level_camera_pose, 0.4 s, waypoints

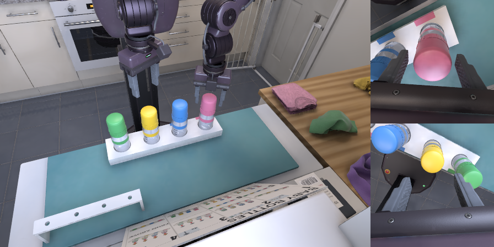R -99 393 503, 0 100 0, -64 0 -77, 64. L 98 502 573, 0 100 0, 99 0 -17, 70. Base. Camera 670, 2 73 68, 100 -3 0
R475598376500600500436500423064 L525626393500600500599500483070 B500500500

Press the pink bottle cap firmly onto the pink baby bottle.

L525625393500600500599500483030
